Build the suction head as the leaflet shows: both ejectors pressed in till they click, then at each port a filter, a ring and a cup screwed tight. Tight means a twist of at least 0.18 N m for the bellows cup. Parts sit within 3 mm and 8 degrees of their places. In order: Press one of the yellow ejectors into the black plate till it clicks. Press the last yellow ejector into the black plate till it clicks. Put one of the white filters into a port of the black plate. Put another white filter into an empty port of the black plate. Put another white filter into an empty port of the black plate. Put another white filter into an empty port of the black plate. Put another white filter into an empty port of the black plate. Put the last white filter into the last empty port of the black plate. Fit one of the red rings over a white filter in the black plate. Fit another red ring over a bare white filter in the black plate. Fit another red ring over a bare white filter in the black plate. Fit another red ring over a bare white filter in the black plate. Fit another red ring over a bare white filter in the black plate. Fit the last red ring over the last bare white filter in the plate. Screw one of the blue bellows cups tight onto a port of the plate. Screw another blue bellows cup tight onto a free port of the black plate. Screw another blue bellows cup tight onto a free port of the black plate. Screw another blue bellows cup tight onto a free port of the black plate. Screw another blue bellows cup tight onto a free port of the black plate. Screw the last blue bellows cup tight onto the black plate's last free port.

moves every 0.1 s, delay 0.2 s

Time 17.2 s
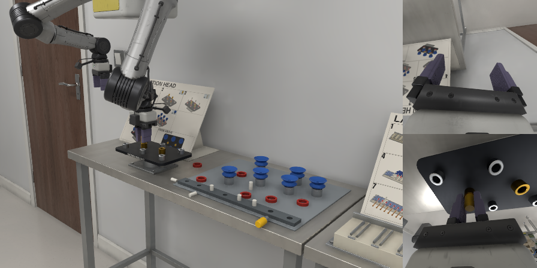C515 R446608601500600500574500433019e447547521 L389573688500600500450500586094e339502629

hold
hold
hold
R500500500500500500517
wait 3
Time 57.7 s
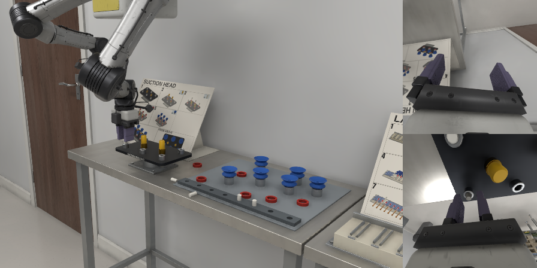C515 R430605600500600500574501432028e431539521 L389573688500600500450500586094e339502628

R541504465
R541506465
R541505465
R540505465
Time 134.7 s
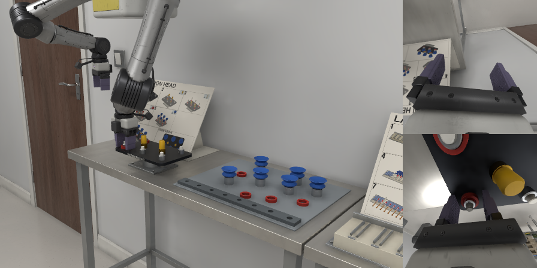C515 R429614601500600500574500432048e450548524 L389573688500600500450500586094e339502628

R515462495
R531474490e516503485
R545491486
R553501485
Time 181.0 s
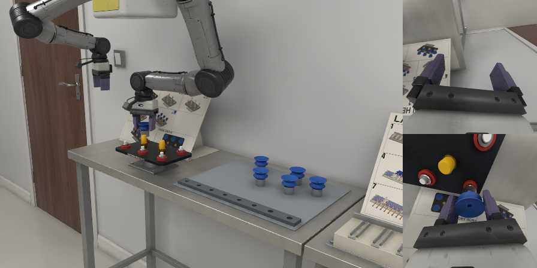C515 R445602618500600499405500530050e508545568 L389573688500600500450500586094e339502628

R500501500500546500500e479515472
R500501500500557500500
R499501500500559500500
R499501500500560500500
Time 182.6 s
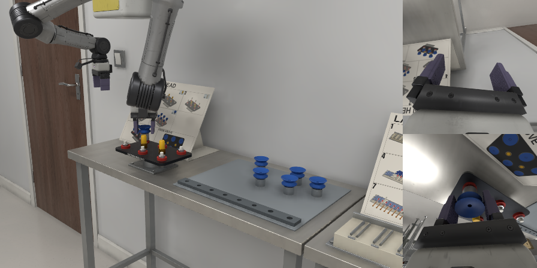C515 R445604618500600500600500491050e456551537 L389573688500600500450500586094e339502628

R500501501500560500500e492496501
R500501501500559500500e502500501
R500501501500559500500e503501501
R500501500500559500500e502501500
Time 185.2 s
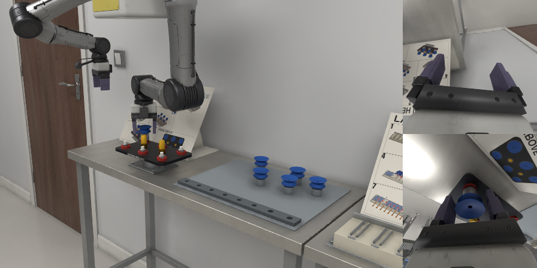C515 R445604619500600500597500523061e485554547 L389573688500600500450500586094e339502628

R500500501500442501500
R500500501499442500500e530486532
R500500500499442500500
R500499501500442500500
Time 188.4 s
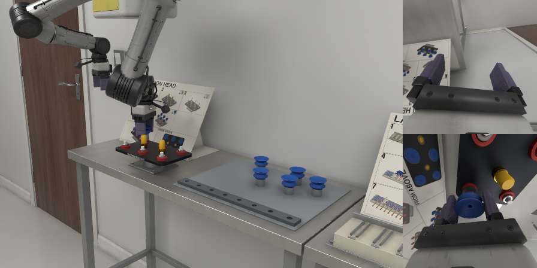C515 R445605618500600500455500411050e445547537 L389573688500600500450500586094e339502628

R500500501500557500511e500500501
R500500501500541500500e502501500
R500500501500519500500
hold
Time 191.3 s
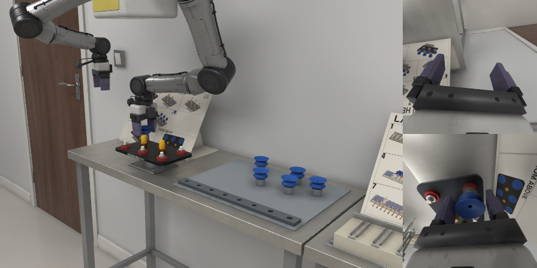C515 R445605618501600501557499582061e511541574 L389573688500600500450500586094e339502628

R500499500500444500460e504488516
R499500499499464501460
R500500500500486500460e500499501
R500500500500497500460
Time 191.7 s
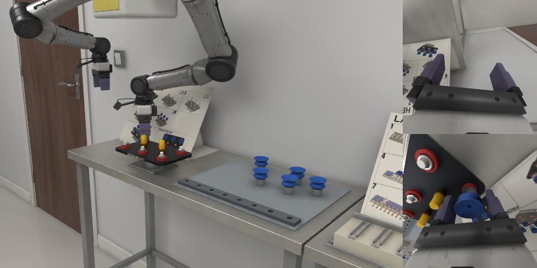C515 R445605618500600500475500597061e515534585 L389573688500600500450500586094e339502628

R499500500500500500490
R499500500500500500490
R499500500500503500490
R499500500500523500500e494519475
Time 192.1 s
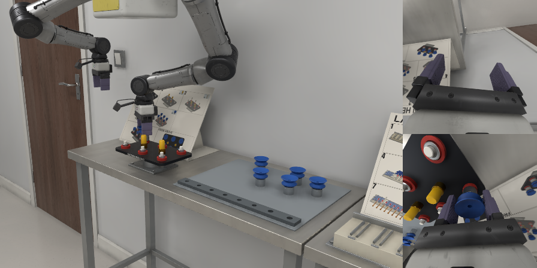C515 R445605618500600500463500593050e515533586 L389573688500600500450500586094e339502628

R499500500500545500500
R499500500500558501500
R499500501500561500500
R499500501500561500500
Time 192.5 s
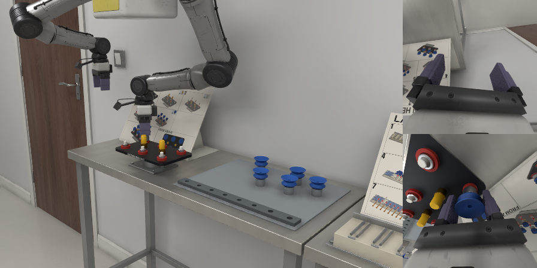C515 R445605618500600500494500600050e513539577 L389573688500600500450500586094e339502628

R499500501500561500500
R499500501500562500500
R499500501500562500500
R499500501501561500500e468511471
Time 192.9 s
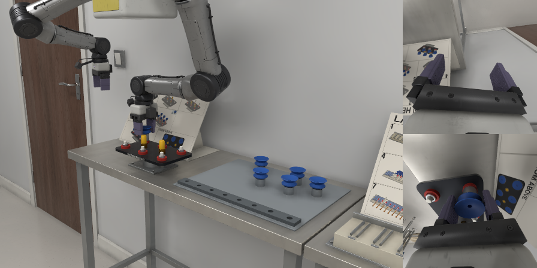C515 R445605618500600500573500569050e504548563 L389573688500600500450500586094e339502628

R499500501501561500500
R500500501500561500500
R500500501500562500500e462504477
R500500501500562500500
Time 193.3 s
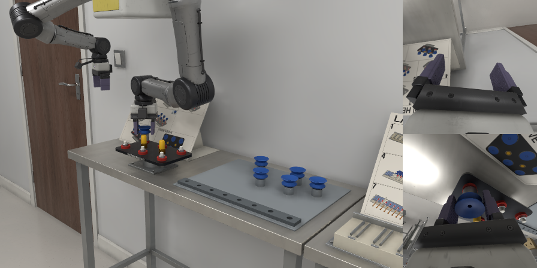C515 R445605618500600500599500487050e490553551 L389573688500600500450500586094e339502628

R500500501500561500500
R500500501500561500500e458497484
R500500501500561500500
R500500501500561500500e457492490
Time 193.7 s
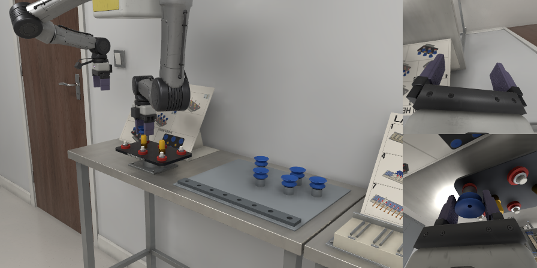C515 R445605618500600500553500415050e473554542 L389573688500600500450500586094e339502628

R500500501500561500500
R500500500500561500500e457487495
R500500500500561500500e460486498
R500500500500560500500e474490500
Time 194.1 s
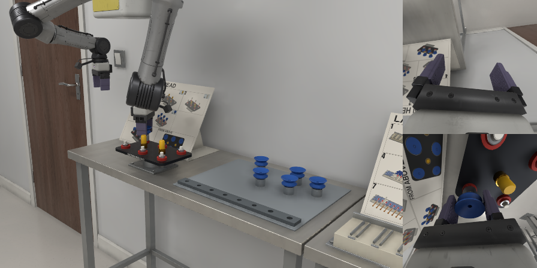C515 R445605618500600500468500405050e455551538 L389573688500600500450500586094e339502628

R500500500500557500510e490496501
R500500500500539500500e500500500
R500500500500517500500
hold
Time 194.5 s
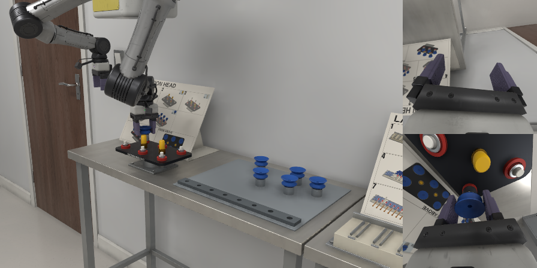C515 R445605618500600500407500463050e444547537 L389573688500600500450500586094e339502628

hold
hold
hold
hold
R500500500500475500500e518507501
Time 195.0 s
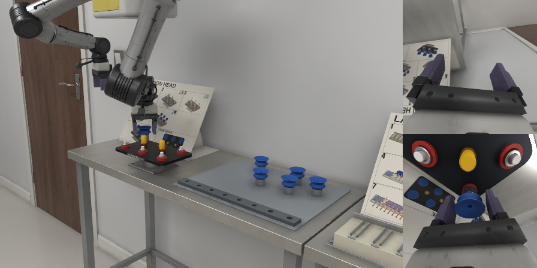C515 R445605618500600500403500477060e444547537 L389573688500600500450500586094e339502628

R499499500500451500500
R501500500500440499500e544515504
R500500500500440500500
R501501500499440500500e546510510
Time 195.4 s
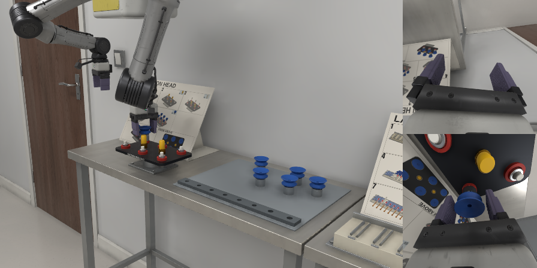C515 R445605618500600500422500437060e451549537 L389573688500600500450500586094e339502628

R500500500499440500500
R501500500500439500500e544504516
R500500500500439501500
R501500500499440501500e542499520
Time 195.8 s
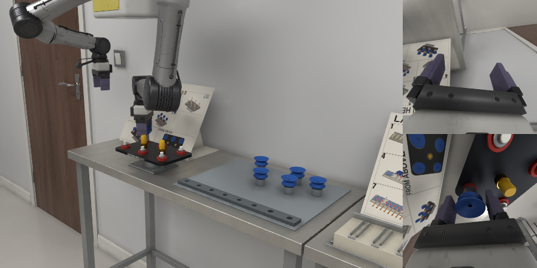C515 R445605619501600500499500400060e469554541 L389573688500600500450500586094e339502628

R500500500499440500500
R500500501500440500500
R500500501500440501500e536492527
R500500501500440501500
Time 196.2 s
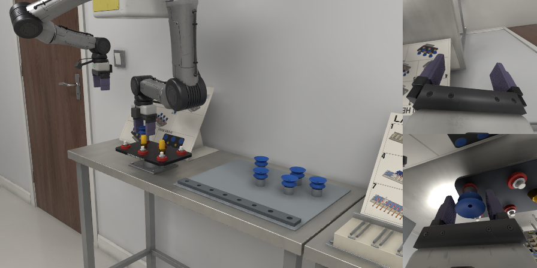C515 R445605618501600500577499436060e487554549 L389573688500600500450500586094e339502628

R501500501500440500500
R499499500500440500500e529485533
R500499500499440500500
R501499501499440500500
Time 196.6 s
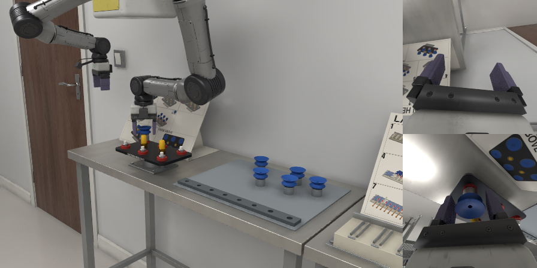C515 R445605618500600501598500519060e501550560 L389573688500600500450500586094e339502628

R500500500500440500500
R499500500500440500500e516477535
R499500500499440500500
R500500501499441500500e508481526
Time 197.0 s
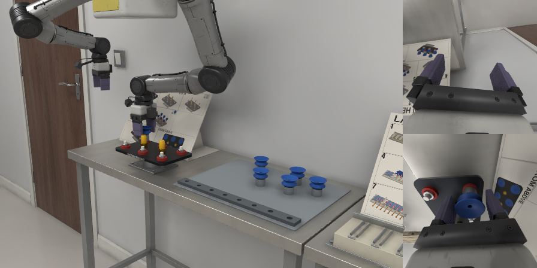C515 R445605618500600501548499588060e511542573 L389573688500600500450500586094e339502628

R500500500499445501460e505489515
R500499499500464501460e502496506
R500499501500486500460
hold
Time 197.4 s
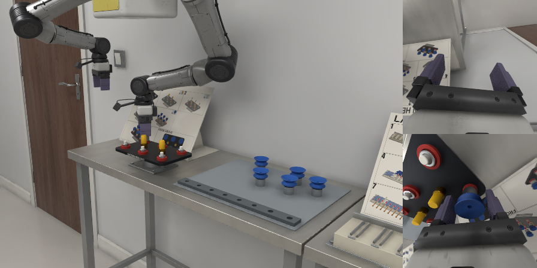C515 R445605618500600500469500595060e515534584 L389573688500600500450500586094e339502628

R500500500500500500460
R499500501501500500460
R499500501501503500490
R499500501501521501490e494518475
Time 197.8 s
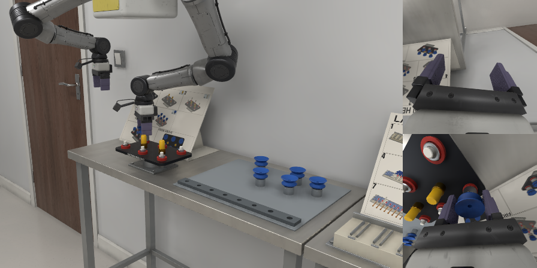C515 R445605618500600500463500593049e515534585 L389573688500600500450500586094e339502628

R499500501500542501490
R499500501500554500500
R499500501500557500500
R499500501500557500500
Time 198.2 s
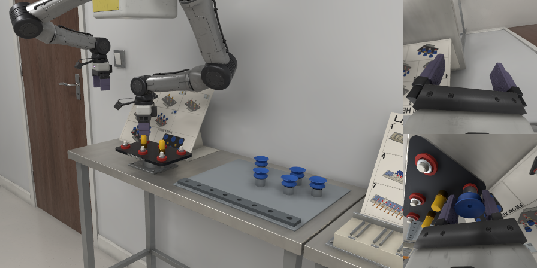C515 R445605618500600500502500600049e513540577 L389573688500600500450500586094e339502628

R499500501501557500500
R499500501500557500500
R499500501500557500500
R499500501500557500500
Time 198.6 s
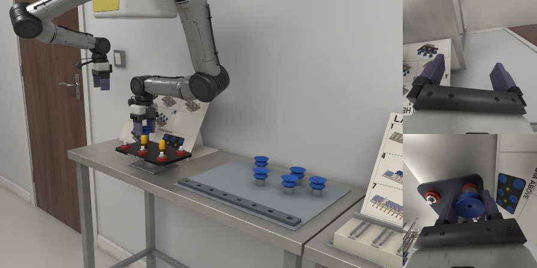C515 R445605618500600500575500567049e504548563 L389573688500600500450500586094e339502628

R499500501501557500500e470509474
R499500501501557500500
R499500501500557500500
R499500501500558500500e463503480
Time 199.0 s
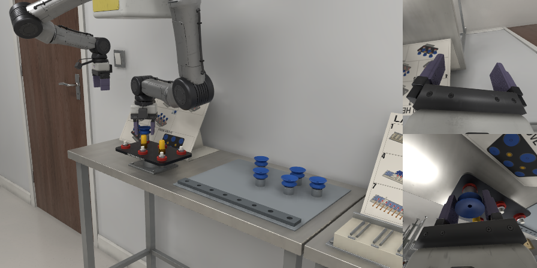C515 R445605618500600500600500491049e492553552 L389573688500600500450500586094e339502628

R499500501500558500500
R499500501500557500500
R499500501500557500500e460497486
R499500501500557500500
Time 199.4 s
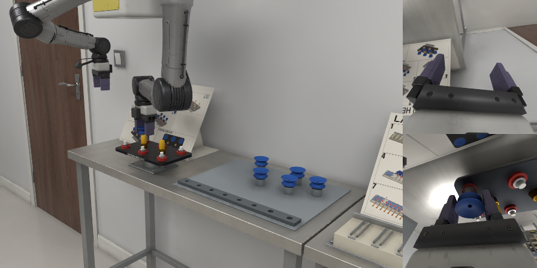C515 R445605618500600500561500421049e477554543 L389573688500600500450500586094e339502628

R499500501500557500500
R499500501500557500500e460490493
R499500501500557499500e464489496
R499500501500557499500e467489498
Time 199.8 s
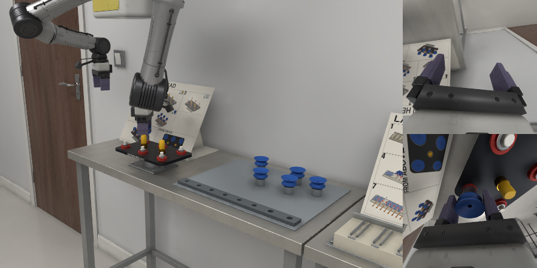C515 R445605618500600500483500401049e459552538 L389573688500600500450500586094e339502628

R499500500500556500500e471489500
R499500500500547500500e480492500
R499500500500535500500e493497500
R499500500500520500500
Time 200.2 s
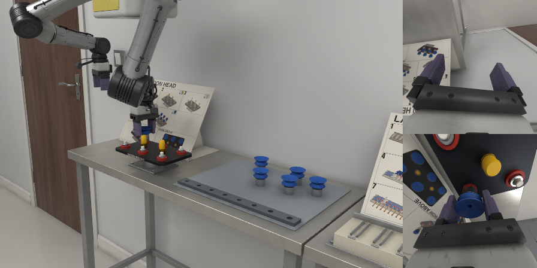C515 R445605618500600500418500443049e446548537 L389573688500600500450500586094e339502628

hold
hold
R500500499500508500500e498499500
R500500499500514500500e499500500
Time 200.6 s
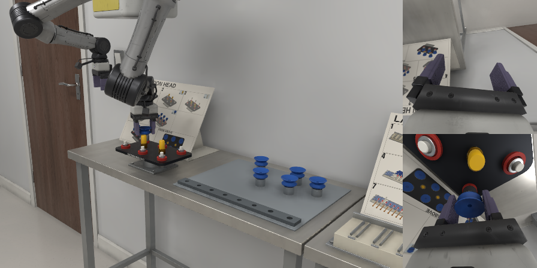C515 R445605619500600500407500463048e444547538 L389573688500600500450500586094e339502628

R500500499500512500500
hold
hold
R499500500500503500513
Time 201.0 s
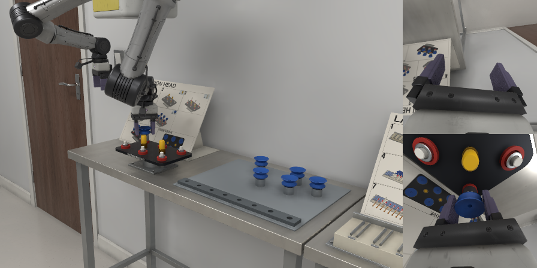C515 R445605619500600500404500473048e444547538 L389573688500600500450500586094e339502628

hold
hold
hold
hold
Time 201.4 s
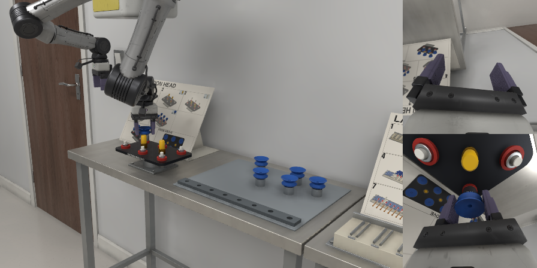C515 R445605619500600500404500474048e444547538 L389573688500600500450500586094e339502628

R500500500
R501498500
R500486500
R502474499500499500507
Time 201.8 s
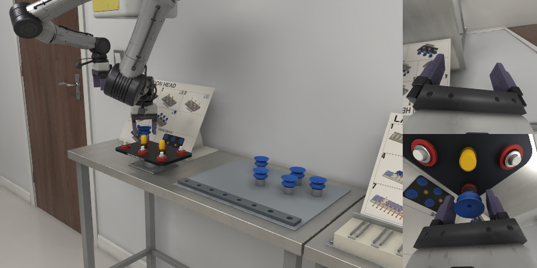C515 R445605619500600500403500476061e444547538 L389573688500600500450500586094e339502628

R512471496500493500500e496498494
R525477491500486500500e506502491
R537489486500479500500
R544499484500475500500
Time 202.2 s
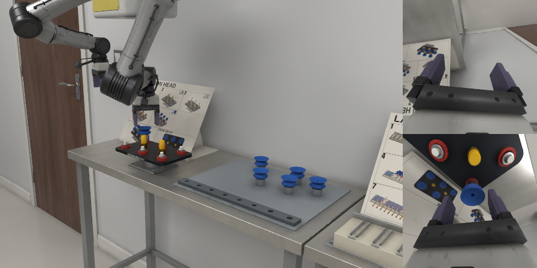C515 R448595617500600500405500469068e442546536 L389573688500600500450500586094e339502629

R548504483499473499500
R548504483500472500500e550513484
R547504482500472500500e553510482
R548504482500473500500e553506482
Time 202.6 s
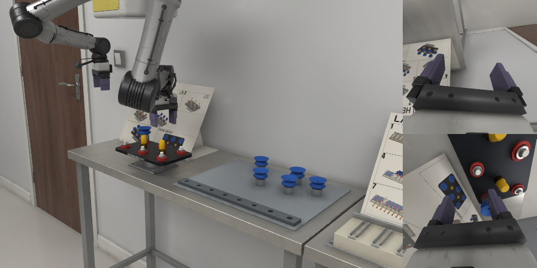C515 R466594610500600500422500437068e455550530 L389573688500600500450500586094e339502628

R547504483500473500500e552502483
R547505483500473500500e551499483
R548504483500473500500e551496483
R547504483499473500500e550492483
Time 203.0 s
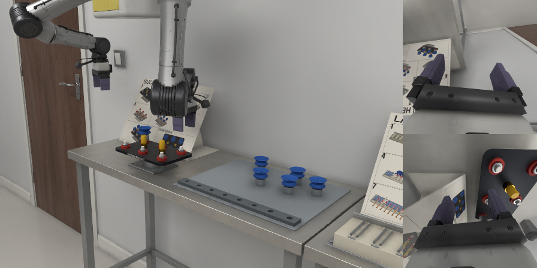C515 R486596602500600500453500412068e477553522 L389573688500600500450500586094e339502628

R547504483499473500500e549489483
R547504482500473500500
R547504482500473500500
R547504483500473500500
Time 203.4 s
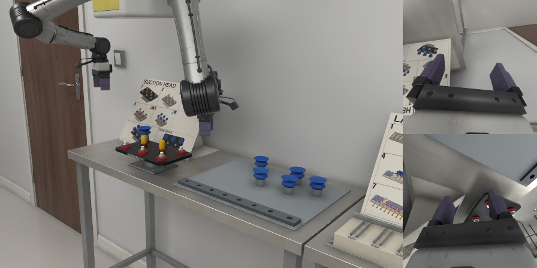C515 R506598595500600500492500400068e498550514 L389573688500600500450500586094e339502628

R547504483500473500500
R547504482500473500500
R547504482500472500500
R546504483500473500500
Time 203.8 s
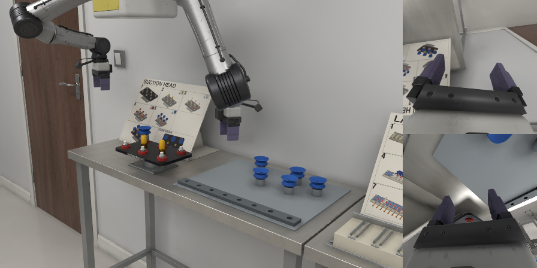C515 R525599587500600500531500405068e515543507 L389573688500600500450500586094e339502628

R544504484500474500500
R539506486500476500500
R529510490500483500500
R516513494500491500500
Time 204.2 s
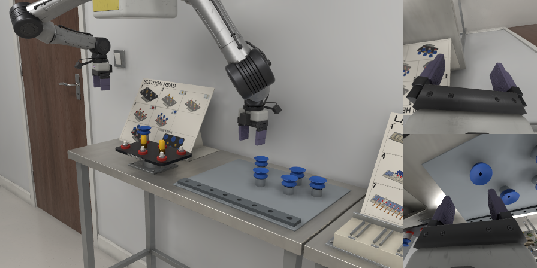C515 R544601579500600500565500424068e529534502 L389573688500600500450500586094e339502628

R505512497
R502508499
hold
hold
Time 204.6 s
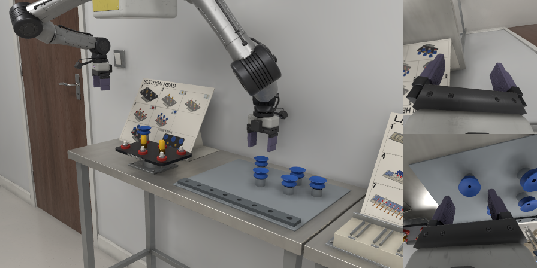C515 R550606577500600500574500433068e532532502 L389573688500600500450500586094e339502628

hold
R500510501
R500520502
R499525502500499500500
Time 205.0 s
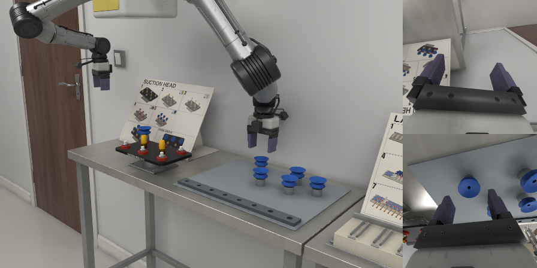C515 R551607577500600500574500432068e532532502 L389573688500600500450500586094e339502628

R500525501e498506509
R500521500e498505508
R500515500500500500460e497504506
R500509500500500500460e497502504
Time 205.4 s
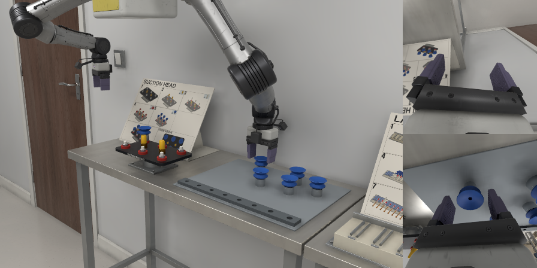C515 R551617577500600500574500433068e530535506 L389573688500600500450500586094e339502628

R500506500500500500460e499501502
R500502500500500500460
R500500500500500500460
R500500500500500500490
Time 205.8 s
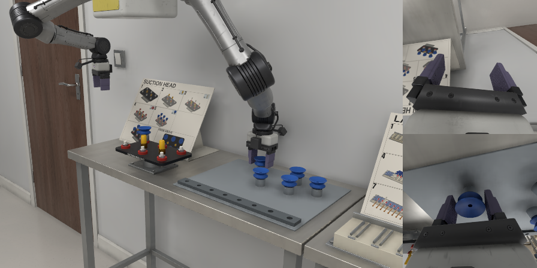C515 R551621577500600500574500433051e530536508 L389573688500600500450500586094e339502628

R500500500500500500490
R500500500500500500490
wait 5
R495489501500496500500
R487478502500489500500
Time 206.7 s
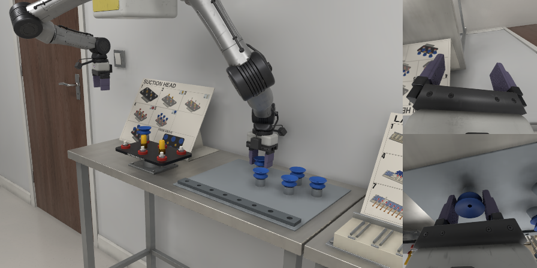C515 R550621577500600500574500433049e530536509 L389573688500600500450500586094e339502628

R472478504500476500500
R459483507500465500500
R451486509500459500500
R450487509500458500500
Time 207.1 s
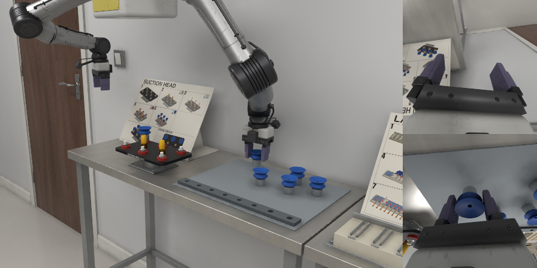C515 R545614578500600500585500447049e531534505 L389573688500600500450500586094e339502628

R450487508500458500500
R450487509500458501500
R451486509500458501500
R451486509500458500500e505503520
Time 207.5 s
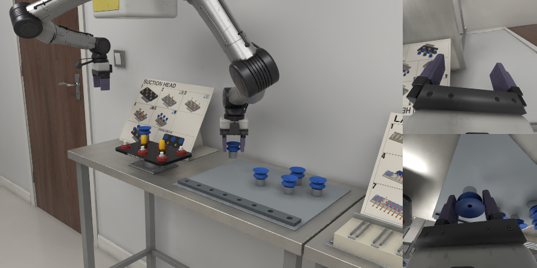C515 R524609582501600500600499505049e532534506 L389573688500600500450500586094e339502628

R451486509500458500500
R451487509499458500500
R450487509499458500500
R450486509500458500500
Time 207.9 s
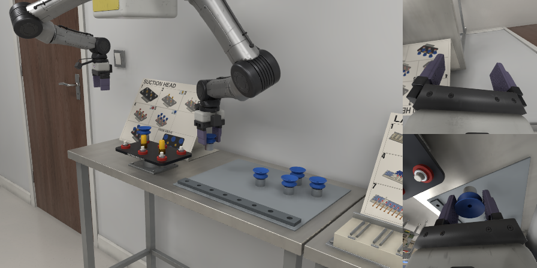C515 R503603587500600501578499563049e533535513 L389573688500600500450500586094e339502628

R451486509500458501500
R451487509500458501500
R451487509500458500500
R450486508499458500500
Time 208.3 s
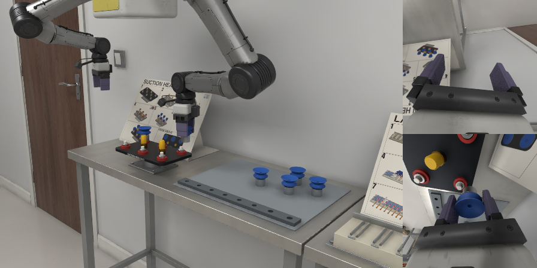C515 R482597591500600500527500596049e533539527 L389573688500600500450500586094e339502628

R451486508499458500500
R451486509500458500500
R451486509500458501500
R451487509500458501500
